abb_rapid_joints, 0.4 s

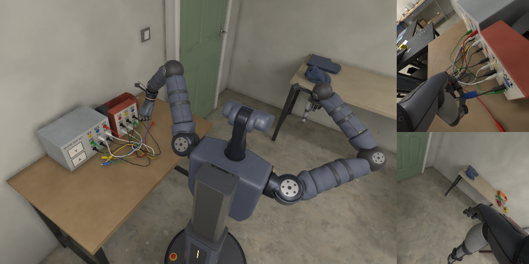R joints 119 47 -78 106 -94 97 -122, 506 -186 397, 0 0 -100, 100 0 0, 96, tips 15 -12 123, 21 106 124, 4 106 125, -13 107 122, -28 104 102. L joints 145 31 132 92 -15 58 -40, 282 636 135, 20 9 -98, 98 7 20, 0, tips 16 -37 106, 19 -53 108, 7 -46 62, -10 -43 56, -22 -42 50. Torso joints 656. Base. Camera -583 -149 1107, 66 32 -68, 49 -87 7
T_ROB_R: MoveAbsJ [118.6,46.7,-78.2,105.6,-94.0,96.9,-121.9], vmax, fine, tool0;
T_ROB_R: g_MoveTo 96.0;
T_ROB_R: Set_thumb [14.9,-12.1,123.1];
T_ROB_R: Set_index [21.1,105.7,124.2];
T_ROB_R: Set_middle [3.9,106.3,125.3];
T_ROB_R: Set_ring [-12.5,106.7,121.6];
T_ROB_R: Set_little [-28.1,104.4,102.2];
T_ROB_L: MoveAbsJ [144.5,30.6,131.8,91.7,-15.4,57.6,-39.8], vmax, fine, tool0;
T_ROB_L: g_MoveTo 0.0;
T_ROB_L: Set_thumb [16.2,-37.4,105.7];
T_ROB_L: Set_index [19.0,-52.8,107.7];
T_ROB_L: Set_middle [6.6,-45.7,61.9];
T_ROB_L: Set_ring [-10.4,-42.8,55.8];
T_ROB_L: Set_little [-22.1,-42.2,50.4];
Set_torso [656.2];
Set_base [0.0,0.0,0.0];

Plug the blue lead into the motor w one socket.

T_ROB_R: MoveAbsJ [118.6,46.7,-78.2,105.7,-94.0,97.0,-121.9], vmax, fine, tool0;
T_ROB_R: Set_thumb [14.9,-12.0,123.1];
T_ROB_L: MoveAbsJ [141.5,33.4,131.4,84.6,-14.7,60.2,-39.9], vmax, fine, tool0;
T_ROB_L: Set_thumb [18.5,-47.9,100.4];
T_ROB_L: Set_index [21.2,-42.7,101.3];
T_ROB_L: Set_ring [-10.6,-43.0,55.7];
T_ROB_L: Set_little [-21.7,-42.3,50.2];
Set_base [0.1,0.0,0.0];
